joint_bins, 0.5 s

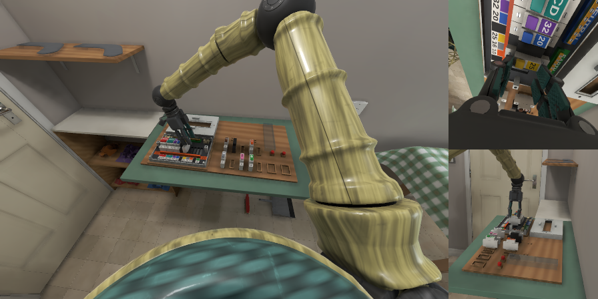R joints 124 4 45 91 -51 -71 -9, 729 46 116, -10 -26 -96, 94 -34 0, 44. Torso joints 598. Base. Head -12 46. Camera 129 -17 627, 68 -14 -72, -21 -98 0

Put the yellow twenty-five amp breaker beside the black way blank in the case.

126 127 126 128 127 131 129 78 128 128 128 128 128 128
